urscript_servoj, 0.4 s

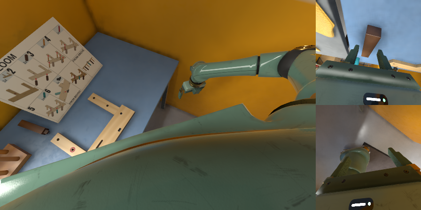R joints 55 54 -95 96 79 -67 69, 377 -288 -9, -2 1 -100, 1 -100 -1, 110. L joints -44 62 23 58 125 -110 38, 34 645 42, -37 -44 -82, 77 -64 0, 54. Torso joints 412. Base. Camera 111 4 627, 37 -13 -92, -30 -95 2
servoj([0.9617, 0.9362, -1.6547, 1.6703, 1.3870, -1.1736, 1.2055]) # right
rq_move(0) # right
servoj([-0.7659, 1.0846, 0.3965, 1.0158, 2.1765, -1.9208, 0.6567]) # left
rq_move(130) # left
set_torso([0.412])
set_base([0.000, 0.000, 0.0000])

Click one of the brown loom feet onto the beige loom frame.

servoj([-0.7378, 1.0397, 0.3572, 1.0189, 2.1114, -1.8606, 0.6302]) # left
